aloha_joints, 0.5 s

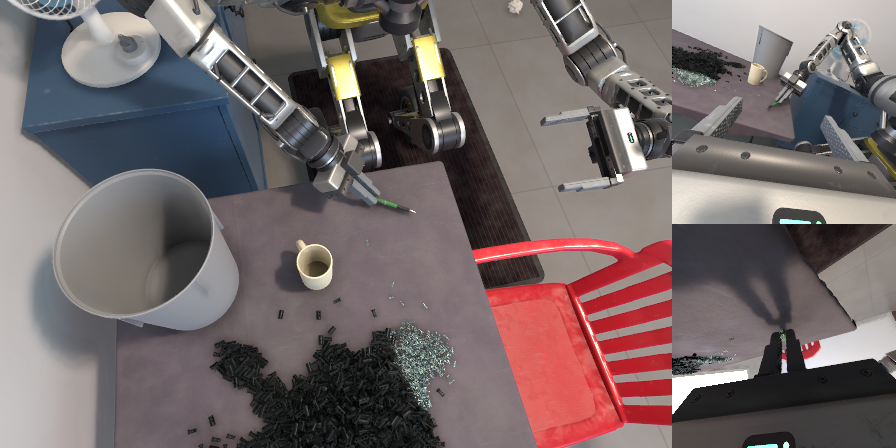R joints -37 130 10 129 137 0 138, 415 -181 610, 43 56 -71, -81 59 -3, 8. L joints 45 31 -20 79 125 -88 125, 483 121 739, -14 -99 -7, -98 13 18, 110. Torso joints 63. Camera 749 -343 1333, -37 10 -92, 27 96 0
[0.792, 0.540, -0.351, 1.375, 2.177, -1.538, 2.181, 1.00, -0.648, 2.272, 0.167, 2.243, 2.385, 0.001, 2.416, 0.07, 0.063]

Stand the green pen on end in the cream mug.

[0.792, 0.540, -0.351, 1.375, 2.176, -1.538, 2.180, 1.00, -0.337, 2.365, 0.024, 2.269, 2.303, -0.051, 2.337, 0.05, 0.063]
